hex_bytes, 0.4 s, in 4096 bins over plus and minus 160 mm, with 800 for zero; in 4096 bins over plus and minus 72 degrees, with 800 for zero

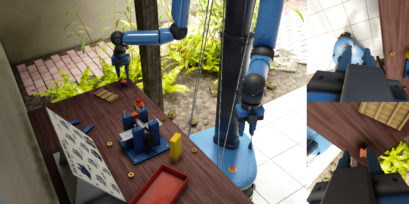R -231 878 1455, 0 100 -1, -99 0 12, 40. L 305 814 872, 0 100 0, -100 0 -4, 30. Base. Camera 1778, -4 60 80, 100 7 0

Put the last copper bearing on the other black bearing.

6668948EA8017FC924933800800800800800800AE8800800800
